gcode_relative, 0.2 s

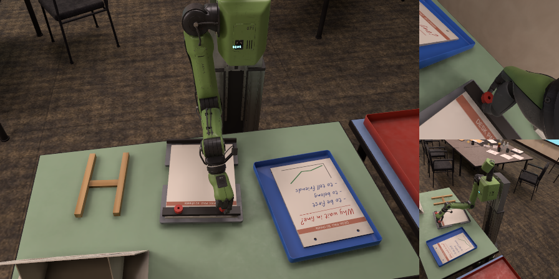R 557 -94 67, 6 -7 -100, 96 29 4, 14, tips 15 28 124, 15 70 126, 7 45 63, -10 42 56. Base. Camera 1312 -162 1170, -70 2 -71, 4 100 -1

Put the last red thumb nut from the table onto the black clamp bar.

G91 G1 X0.0 Y0.0 Z0.0 A0.0 B0.0 C0.0 S17.4
M100 (thumb) 0.3 -3.1 0.1
M100 (index) -0.1 3.1 -0.5
